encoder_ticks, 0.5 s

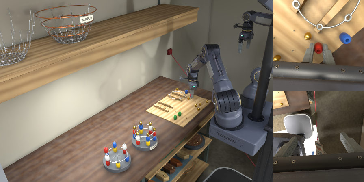R joints -17 -19 -22 103 -27 93 -6, 278 -377 377, 0 0 -100, 0 -100 0, 110. L joints -45 74 -21 70 5 49 77, 503 -115 31, 0 0 -100, 69 -73 0, 21. Torso joints 565. Base. Camera -429 1287 993, 65 -59 -48, -69 -73 -4
1852,1828,1794,3216,1737,3104,1978,110,1539,2893,1814,2839,2104,2606,2919,21,565,0,0,2048

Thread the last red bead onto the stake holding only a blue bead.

1852,1828,1795,3216,1737,3105,1978,110,1531,2866,1810,2848,2102,2626,2919,10,565,0,0,2048
